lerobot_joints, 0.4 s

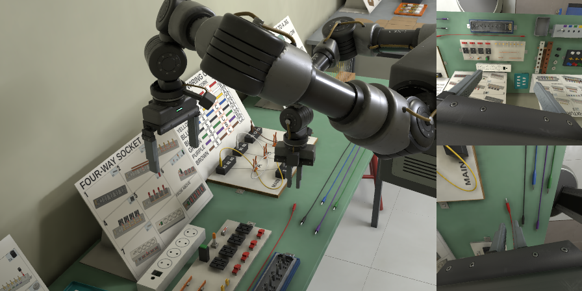R joints 86 2 -110 94 -66 -4 70, 451 -4 98, -3 8 -100, -93 -37 0, 15. L joints 150 51 -142 103 -83 32 127, 450 470 429, 0 0 -100, 0 100 0, 110. Torso joints 799. Base. Camera -252 1170 998, 56 -67 -49, -78 -62 -5
{"right_j1.pos": 85.5, "right_j2.pos": 2.3, "right_j3.pos": -110.0, "right_j4.pos": 94.0, "right_j5.pos": -65.5, "right_j6.pos": -4.2, "right_j7.pos": 69.5, "right_grip.pos": 13, "left_j1.pos": 150.2, "left_j2.pos": 51.3, "left_j3.pos": -142.2, "left_j4.pos": 103.0, "left_j5.pos": -83.2, "left_j6.pos": 32.2, "left_j7.pos": 127.1, "left_grip.pos": 100, "t1.pos": 798.6, "forward.pos": 0.0, "left.pos": 0.0, "turn_left.pos": 0.0}

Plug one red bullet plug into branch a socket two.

{"right_j1.pos": 84.7, "right_j2.pos": 1.9, "right_j3.pos": -110.9, "right_j4.pos": 93.0, "right_j5.pos": -65.5, "right_j6.pos": -5.0, "right_j7.pos": 69.0, "right_grip.pos": 13, "left_j1.pos": 150.1, "left_j2.pos": 51.3, "left_j3.pos": -142.2, "left_j4.pos": 102.9, "left_j5.pos": -83.2, "left_j6.pos": 32.2, "left_j7.pos": 127.1, "left_grip.pos": 100, "t1.pos": 798.6, "forward.pos": 0.0, "left.pos": 0.0, "turn_left.pos": 0.0}
